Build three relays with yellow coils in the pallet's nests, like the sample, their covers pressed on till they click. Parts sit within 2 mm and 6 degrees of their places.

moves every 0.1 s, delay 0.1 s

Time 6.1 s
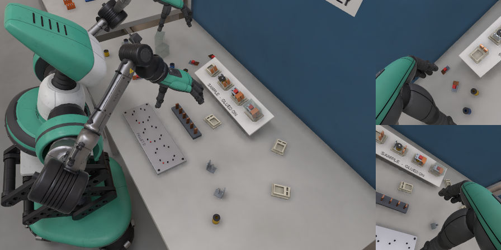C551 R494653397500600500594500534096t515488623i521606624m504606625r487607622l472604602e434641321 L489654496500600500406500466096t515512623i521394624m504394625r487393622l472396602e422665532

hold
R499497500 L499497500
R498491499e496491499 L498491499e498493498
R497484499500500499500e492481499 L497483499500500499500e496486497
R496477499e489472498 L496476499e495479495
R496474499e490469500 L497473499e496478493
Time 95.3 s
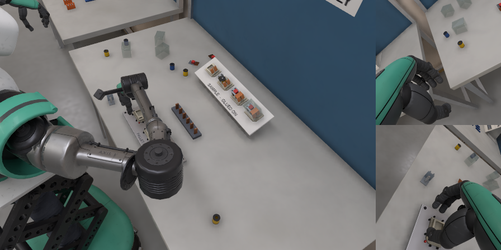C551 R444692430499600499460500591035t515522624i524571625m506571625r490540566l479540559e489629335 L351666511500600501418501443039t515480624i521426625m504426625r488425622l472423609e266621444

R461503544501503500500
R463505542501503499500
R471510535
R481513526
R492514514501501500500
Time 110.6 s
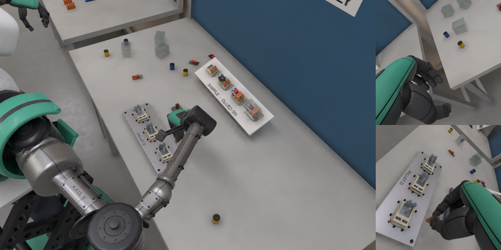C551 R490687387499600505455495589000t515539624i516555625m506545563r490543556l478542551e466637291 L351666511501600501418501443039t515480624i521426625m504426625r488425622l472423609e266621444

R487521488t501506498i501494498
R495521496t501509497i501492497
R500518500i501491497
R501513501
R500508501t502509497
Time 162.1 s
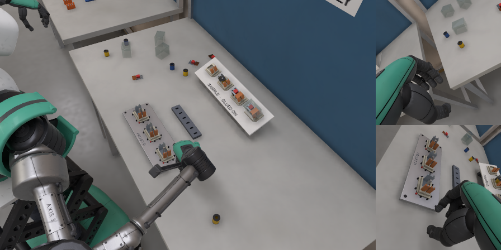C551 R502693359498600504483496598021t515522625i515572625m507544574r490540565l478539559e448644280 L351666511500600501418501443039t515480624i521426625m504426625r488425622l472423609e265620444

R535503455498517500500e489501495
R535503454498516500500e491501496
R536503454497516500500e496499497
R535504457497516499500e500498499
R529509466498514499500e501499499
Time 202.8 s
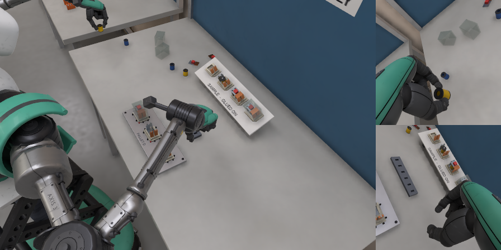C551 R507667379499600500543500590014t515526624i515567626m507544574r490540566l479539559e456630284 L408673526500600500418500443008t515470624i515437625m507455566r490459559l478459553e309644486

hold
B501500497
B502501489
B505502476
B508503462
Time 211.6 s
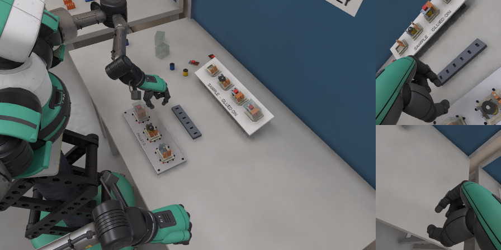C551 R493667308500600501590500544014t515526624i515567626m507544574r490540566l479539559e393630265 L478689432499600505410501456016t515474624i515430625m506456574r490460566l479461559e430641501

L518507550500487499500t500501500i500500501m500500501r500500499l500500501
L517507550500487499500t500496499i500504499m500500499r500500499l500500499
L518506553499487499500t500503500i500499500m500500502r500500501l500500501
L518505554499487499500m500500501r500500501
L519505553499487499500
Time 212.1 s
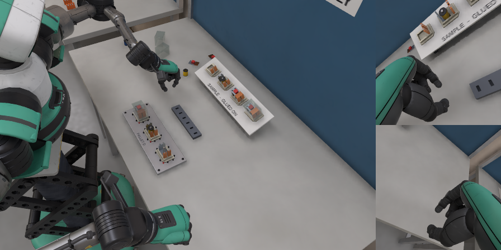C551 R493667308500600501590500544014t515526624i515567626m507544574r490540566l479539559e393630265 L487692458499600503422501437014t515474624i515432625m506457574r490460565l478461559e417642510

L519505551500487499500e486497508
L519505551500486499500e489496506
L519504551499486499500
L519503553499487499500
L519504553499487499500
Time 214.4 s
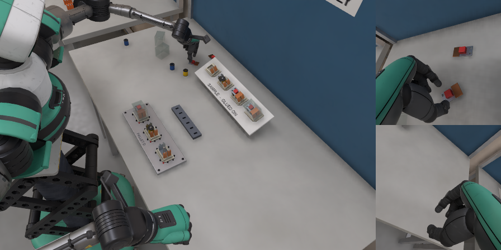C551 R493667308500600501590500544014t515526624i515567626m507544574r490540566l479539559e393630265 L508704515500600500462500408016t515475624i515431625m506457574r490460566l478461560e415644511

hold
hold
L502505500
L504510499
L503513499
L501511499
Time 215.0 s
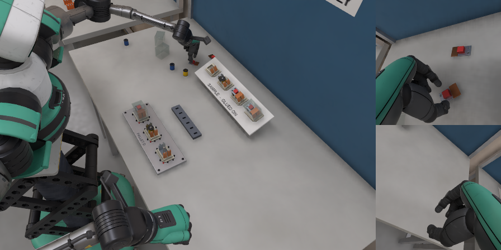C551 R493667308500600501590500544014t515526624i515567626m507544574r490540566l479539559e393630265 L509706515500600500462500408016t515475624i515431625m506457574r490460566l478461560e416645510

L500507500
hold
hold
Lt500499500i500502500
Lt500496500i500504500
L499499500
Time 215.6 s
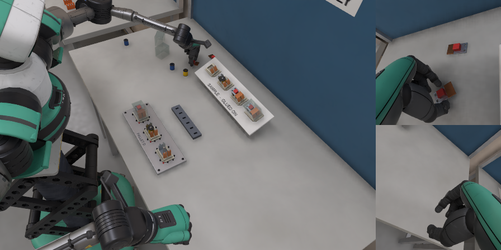C551 R493667308500600501590500544014t515526624i515567626m507544574r490540566l479539559e393630265 L509709515500600500462500408014t515474624i516433625m506457574r490460566l478461560e416646510

Li500504500
L500499500t500497500i500504500
Li500504500
Lt500497500i500505500
Lt499497500i500505500
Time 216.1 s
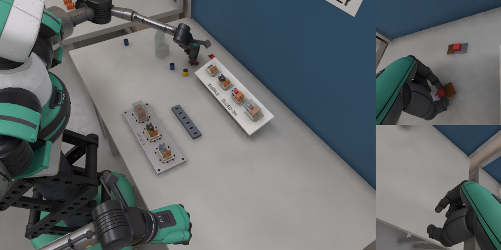C551 R493667308500600501590500544014t515526624i515567626m507544574r490540566l479539559e393630265 L509709515500600500462500408005t515469624i516440625m506457574r490460566l478461560e416646510

Li500505500
Lt500497500i501505500
Lt500499500i500503499
Lt501493498i501507497m500500498r500500499l501500499
Lt501488496i502512495m500500497r500500497l501500497
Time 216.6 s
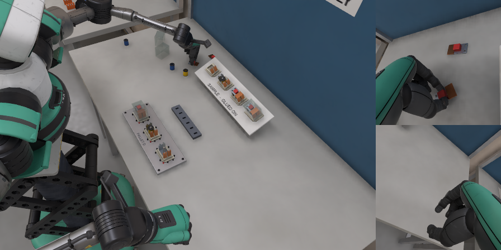C551 R493667308500600501590500544014t515526624i515567626m507544574r490540566l479539559e393630265 L509708515500600500462500408003t515468624i516442625m506456574r490460566l478461559e416646510

Lt501486495i502513495m500500497
L499499500m500500497r500500497l501500497
L499494500i502513495m500500497r500500497l501500498
L499489500m500500497l500500498
L500484500m500500497r500500497l500500498
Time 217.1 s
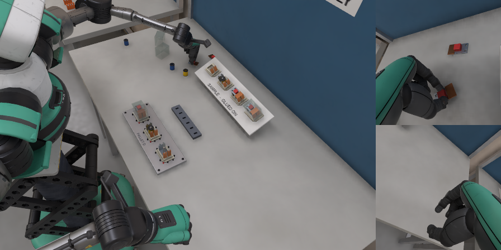C551 R493667308500600501590500544014t515526624i515567626m507544574r490540566l479539559e393630265 L509706515500600500462500408002t515467624i516443625m506456569r490460561l479460555e416645511

L500483500
L500487499t502487496m500500497r500499497l500499498
hold
Lm500500497l500499498
Lm500500497r500499499
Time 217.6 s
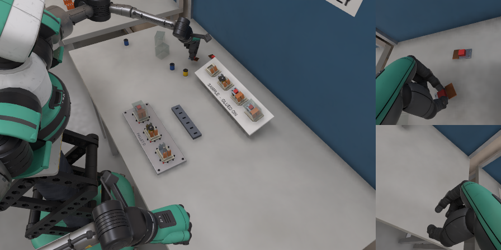C551 R493667308500600501590500544014t515526624i515567626m507544574r490540566l479539559e393630265 L509702515500600500462500408002t515467624i516443625m507456565r490459558l478459552e415644511

hold
L498494495500501499500
L494485485500503499500m500499499r499499499l500499499e495492504
L489477473500505499500
L484474461500507500500
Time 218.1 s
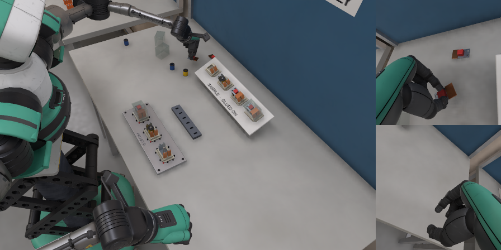C551 R493668308500600501590500544014t515526624i515567626m507544574r490540566l479539559e393631265 L507697509501600500459500409003t515467624i516443625m507455563r490458556l478458551e413641512

L483478452500508500500
L483485447500509500500
L482493445500510500500
L480496444500510500500e504499498
L478496444500510500500e508498496
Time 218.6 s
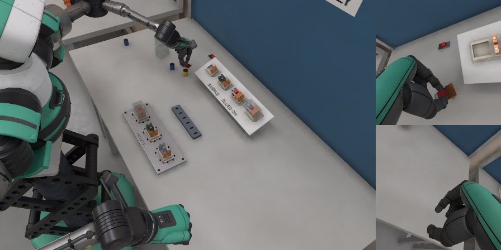C551 R493667308500600501590500544014t515526624i515567626m507544574r490540566l479539559e393630265 L496690480502600500443502418003t515467624i516443625m507455562r490458556l478458551e413640513

L478495444500509500500e512497494
L480497445500509500500
L483496445500510500500
L482496445500510500500
L479495445500510500500
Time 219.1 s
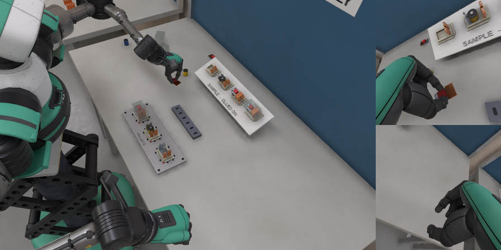C551 R493667308500600501590500544014t515526624i515567626m507544574r490540566l479539559e393630265 L488688455503600501432503427003t515467624i516443625m507455562r490458556l478458551e421641508

L478496445500510500500e526501481
L479497445500510500500e529499476
L480497445500509500500e532489472
L482496444499509500500e533477467
L482497445500509500500e532468464
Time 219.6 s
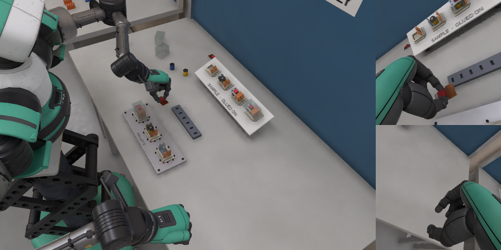C551 R493667308500600500590500544014t515526624i515567626m507544574r490540566l479539559e393630265 L477686427504600500421504439003t515467624i516443625m507455562r490458556l478458551e436637495

L482498446500509500500e530465456
L484503456500508500500e522468462
L490511474e513483474
L496515491e505496490
L498516500
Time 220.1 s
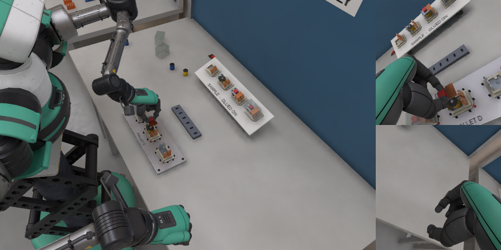C551 R493668307500600501590500544014t515526624i515567626m507544574r490540566l479539559e393630265 L471690409505600500415504448003t515467624i516443625m507455562r490458556l478458551e446626479

L499509501
L499505501500501500500
hold
hold
hold
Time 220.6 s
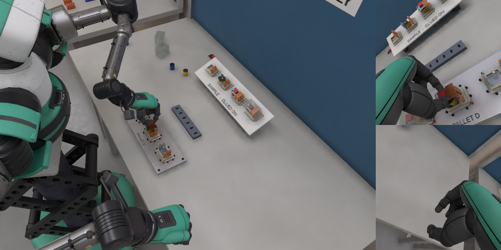C551 R493667308500600501590500544014t515526624i515567626m507544574r490540566l479539559e393630265 L471692410505600500415504448003t515467624i516443625m507455562r490458556l478458551e446627480

L499501500
L498503500
L498504500
L498503500
L499503500
L499504500
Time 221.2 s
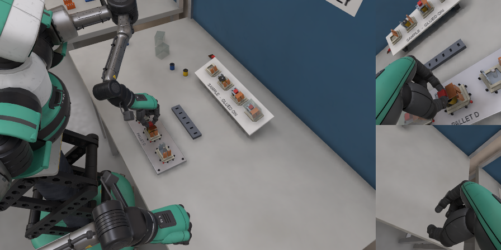C551 R493667308500600501590500544014t515526624i515567626m507544574r490540566l479539559e393630265 L470694410505600500415504448003t515467624i516443625m507455562r490458556l478458551e446628479

L499506500
L499506500
L499504500
L500501500500500499500
hold
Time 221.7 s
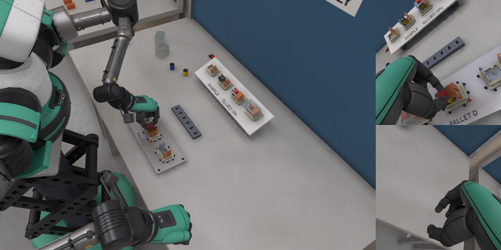C551 R493667308500600501590500544014t515526624i515567626m507544574r490540566l479539559e393630265 L470696410505600500415504448003t515467624i516443625m507455562r490458556l478458551e446629479

hold
Lt501490497i502510497r500499500
Lt500497499i500503499
Lt500501500i500499500r500501500
Lt500502500i500499500r500501500
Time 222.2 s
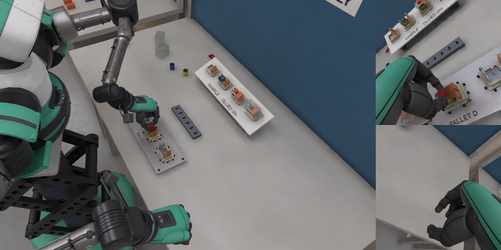C551 R493667308500600501590500544014t515526624i515567626m507544574r490540566l479539559e393630265 L470696410506600500415505448005t515468624i516441625m507455562r490458556l478458551e446629479

Lt500502500i500499500
Lt501503500i500498500
Lt500506500i499493499m500500502r500500501l500501501
Li499491500r500502503
Lt500503501i499493500m500501507r500501506l501502505
Lt500500501i500498501m500503506l501501504
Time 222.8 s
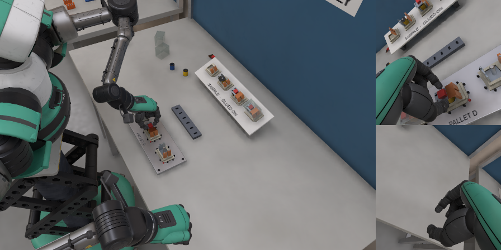C551 R493667308500600501590500544014t515526624i515567626m507544574r490540566l479539559e393630265 L470696410505600500415505448015t515474624i515433625m507455564r490460558l478459552e446629479

Lm500501507r500500503l501502504
L500500500i500501500m499500505r500500502l501501503
L500498501r500500502
L502487504m500500502r500500502l500500502
L505476510501502500500r500500502
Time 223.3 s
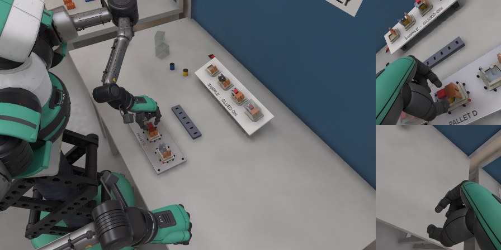C551 R493668308500600501590500544014t515526624i515567626m507544574r490540566l479539559e393630265 L470695410505600500415505448014t515473625i515432626m506457573r490460564l479461558e446628480

L510477526501504501500r500500502l500500501
L515486542500507501500t500503500i500498500l500500501e467488547
L516493553500508501500t500506500i500495500e457492553
L516497556500508501500e451496552
L518500556500508501500
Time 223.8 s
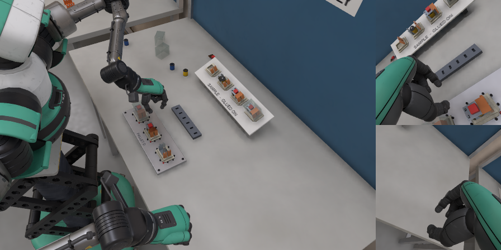C551 R493667308500600501590500544014t515526624i515567626m507544574r490540566l479539559e393630265 L476688427504600500410504457019t515477625i515429626m507457574r490460566l478461559e429623501

L520502556500508501500
L521502556501509500500
L521503556501509500500
L520504555500508501500
L520504554500508501500e468505512
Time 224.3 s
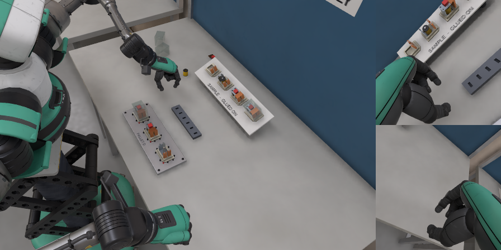C551 R493667308500600501590500544014t515526624i515567626m507544574r490540566l479539559e393630265 L486689455502600500404502471022t515479625i515427626m507457574r490460566l478461559e406628516

L520503555500508501500e472503509
L520502557500509500500e475504507
L520505558500508500500
L519510556500508500500
L516517544500507500500
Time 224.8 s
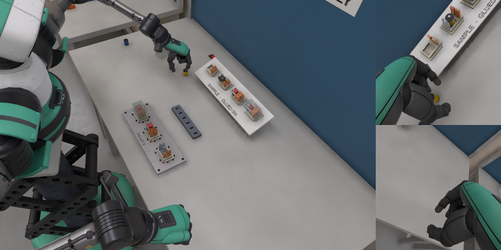C551 R492667308500600501590500544014t515526624i515567626m507544574r490540566l479539559e393630265 L497692486500600500401500486022t515479625i515427626m507457574r490460566l478461559e396630519

L510522531501505500500
L504521515501502500500
L500515505
L499507500
L499503499
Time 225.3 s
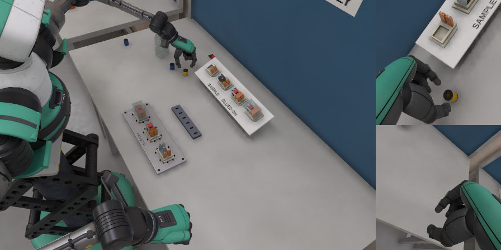C551 R493667308500600501590500544014t515526624i515567626m507544574r490540566l479539559e393630265 L500700495500600500400500491022t515479625i515427626m507457574r490460566l478461559e396632519

hold
hold
hold
L501505499
L501510498
L500513499
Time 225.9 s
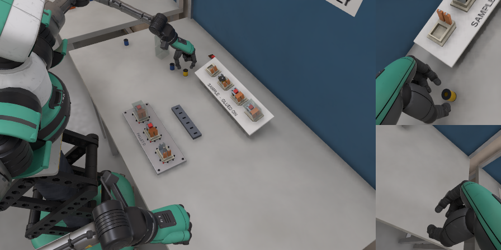C551 R493667308500600501590500544014t515526624i515567626m507544574r490540566l479539559e393630265 L500702495500600500400500491022t515479625i515427626m507457574r490460566l478461559e397633518

L500512499
L499508500
hold
hold
L500500500t500496500i500503500
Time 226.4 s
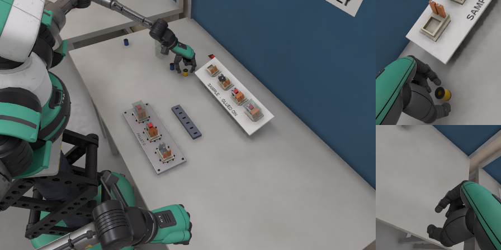C551 R493667308500600501590500544014t515526624i515567626m507544574r490540566l479539559e393630265 L500706494500600500400500491022t515479625i515427626m507457574r490460566l478461559e398634518

Lt500490500i500509500
Lt500495500i500506500
Lt501493499i501506499m500500499r500500499l501499499
Lt500498500i500503500m500500501r500501500l501500500
Lt500496500i500505500r500500501
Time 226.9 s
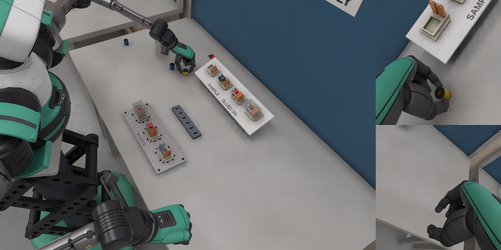C551 R493667308500600501590500544014t515526624i515567626m507544574r490540566l479539559e393630265 L500706494500600500400500491009t515471624i516435625m507457573r490460566l479461559e398634518

Lt500501500r500500501l500500501
Lt500497499i500503499m500499499r500500499
L500499500t501494498i501505498m500500497r500500497l500500498
L499495500t501493498i501504498
L499489500t501492498i501506498m500500497r500500497l501500497
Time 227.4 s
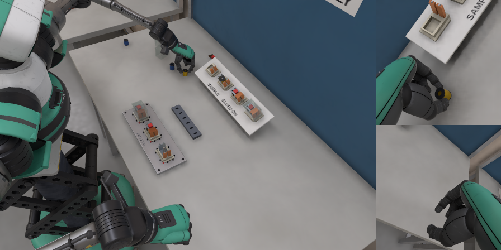C551 R493667308500600501590500544014t515526624i515567626m507544574r490540566l479539559e393630265 L500705494500600500400500490008t515470624i516437625m507457572r490460564l479461558e397634518

L499484500t500493499m500500497r500500497l501499497
L500482499m500500497r500500497
L500487499m500500497r500500497l500500498
L500495500m500500497r500499498l500499498
hold
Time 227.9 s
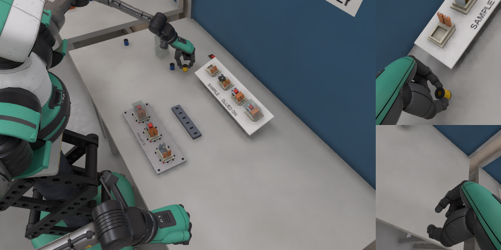C551 R493667308500600501590500544014t515526624i515567626m507544574r490540566l479539559e393630265 L500699494500600500400500491007t515469624i516437625m507456567r490460560l479460554e396633519

Lm500499498r500499499
hold
L499493497t501493498r499499499l500500499e500495500
L499482490
L497475477500499500500
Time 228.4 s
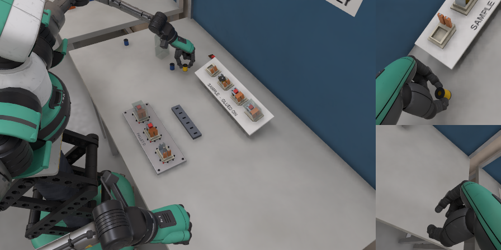C551 R493667308500600500590500544014t515526624i515567626m507544574r490540566l479539559e393630265 L500697493500600500400501490008t515469624i516437625m507455566r490459559l478459553e396631519

L493479461500498501500
L491486450500498501500
L490491446500498501500
L490495445500498500500e522491493
L491497443500498500500
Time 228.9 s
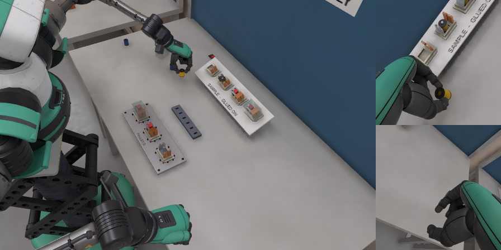C551 R493667308500600501590500544014t515526624i515567626m507544574r490540566l479539559e393630265 L495690469500600500401500487008t515469624i516437625m507455566r490458558l478459553e402628517

L491497441500497501500
L491498440
L491498440500498500500e541492477
L491498443500498500500e541491473
L491497444500498500500e540490470
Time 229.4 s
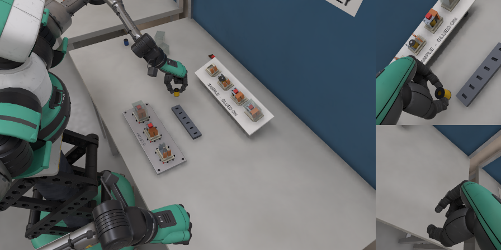C551 R493667308500600500590500544014t515526624i515567626m507544574r490540566l479539559e393630265 L491689437499600501402500482008t515469624i516437625m507455566r490458558l478459553e421624507

L491496445500498501500
L490496444500497501500
L490497444
L491497443500498500500e535497453
L492497442500498500500e532496449
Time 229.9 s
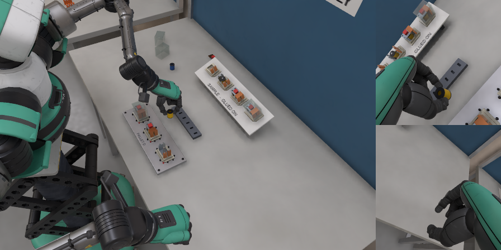C551 R493668308500600500590500544014t515526624i515567626m507544574r490540566l479539559e393630265 L486687408499600501402499478008t515469624i516437625m507455566r490458558l478459553e441622488

L493496443500497500500e528497446
L493496447e522500449
L494502460500498500500e515502460
L495511478
L497515493
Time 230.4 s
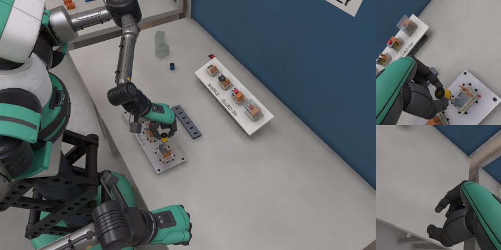C551 R493668307500600501590500544014t515526624i515567626m507544574r490540566l479539559e393631265 L483688389498600501403499475008t515469624i516437625m507455566r490458558l478459553e451622466

L498514499
L498508501
L499504500
hold
hold
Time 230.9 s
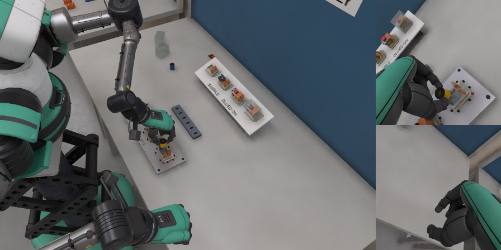C551 R493667308500600501590500544014t515526624i515567626m507544574r490540566l479539559e393631265 L482692388498600501403499475008t515469624i516437625m507455566r490458558l478459553e451624465

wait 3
L499499501
hold
hold
L500500500
hold
hold
L500500498501500500500
L500501497502500499500
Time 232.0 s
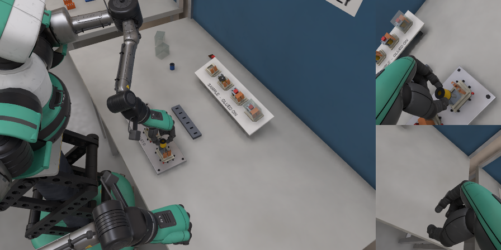C551 R493667308500600501590500544014t515526624i515567626m507544574r490540566l479539559e393631265 L482692388499600501403499475008t515469624i516437625m507455566r490458558l478459553e451624465

L500502497
hold
L500502499
L500503500
L500505500
